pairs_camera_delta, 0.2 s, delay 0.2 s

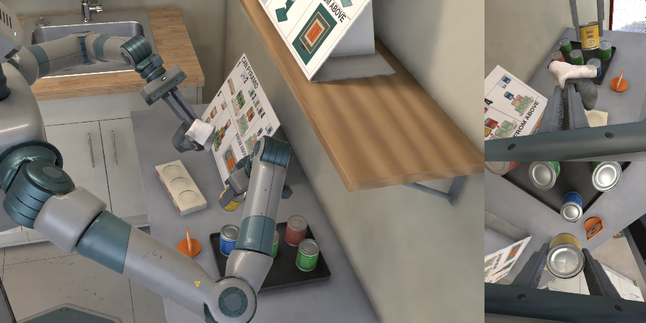R -22 90 1436, -34 41 85, -75 42 -51, 58. L -133 -104 1544, 62 78 11, -65 59 -48, 10. Base. Camera 1225, 6 -76 -65

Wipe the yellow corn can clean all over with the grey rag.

R: position x=+18 y=-94 z=+52 rotation rx=+2.5 ry=+1.8 rz=+21.8 grip=-10 | L: position x=+0 y=+0 z=+0 rotation rx=+0.0 ry=+0.1 rz=+0.1 grip=-4 | base forward=+0 left=+0 turn_left=+0.0
